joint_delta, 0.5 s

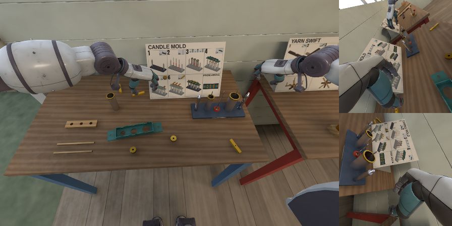R joints 40 79 -44 105 67 -37 -26, 648 -517 176, 34 -33 -88, 70 71 0, 45, tips 21 25 153, 30 90 155, 6 91 154. L joints 87 51 -95 112 71 -41 -5, 622 90 163, 17 5 -98, -37 93 -2, 65, tips 21 -15 153, 34 -100 154, 9 -101 155. Torso joints 564. Base. Head -3 55. Camera 105 -4 694, 57 -3 -82, -5 -100 0

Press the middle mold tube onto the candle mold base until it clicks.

R500499499499499498500500t500500500i500500500m500501500 L494615480481675573089501t500500500i499500500m500500500 B500500500 E500500
